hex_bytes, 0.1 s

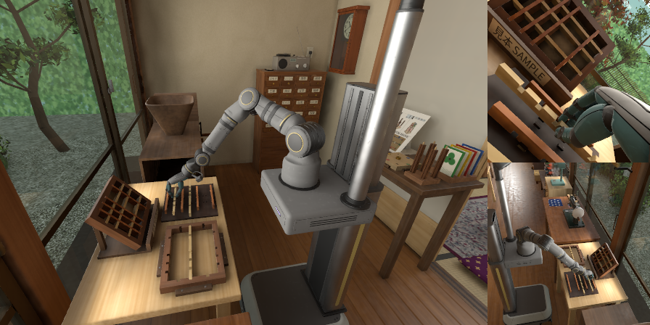R -293 606 863, -14 99 -3, -97 -14 -20, 6, tips 12 30 104, 18 48 105, 3 48 105. Base. Camera 649, 1 45 89, 100 -2 0

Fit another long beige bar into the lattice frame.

8048027C2800800800F7F800800800800800800800800800800800800
